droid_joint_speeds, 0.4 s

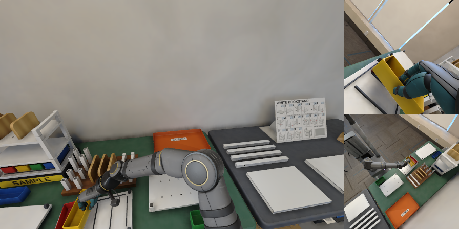R joints -5 43 49 97 30 26 -85, 348 439 845, -3 25 -97, -12 96 26, 0, tips 12 33 105, 18 45 105, 2 42 106. Torso joints 444. Base. Camera 29 149 1439, 85 -10 -52, -12 -99 0

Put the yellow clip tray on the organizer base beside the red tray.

[-0.02, 0.03, -0.01, -0.07, -0.06, 0.12, -0.05, 1.00, 0.000, 0.000, 0.000, 0.000, 0.000, 0.000, 0.000, 0.000, 0.000, 0.000, 0.000, 0.000, 0.000]
